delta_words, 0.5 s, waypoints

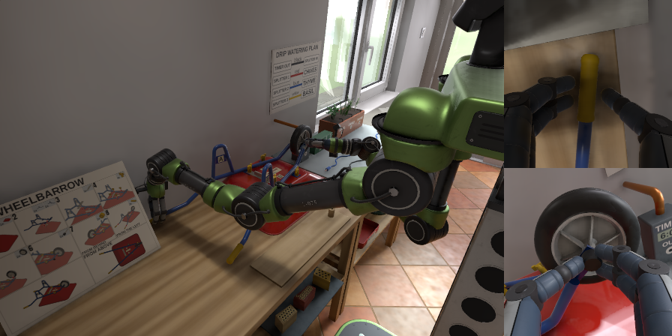R 244 552 1232, -72 20 66, 68 33 65, 10, tips 0 -12 143, 12 15 147, -12 15 147. L -331 701 916, -8 98 -16, -55 9 83, 28, tips 0 23 146, 12 -22 146, -12 -22 146. Base. Camera 730, 0 48 88, 100 -1 0

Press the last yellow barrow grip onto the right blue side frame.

R right 1 down 1 tipnear 1 close 9t500528482i500479492m500473487 L left 36 down 5 near 26 tipnear 4 cw 6 tipleft 6 open 1t500500500i500500500m500500500 B500501500
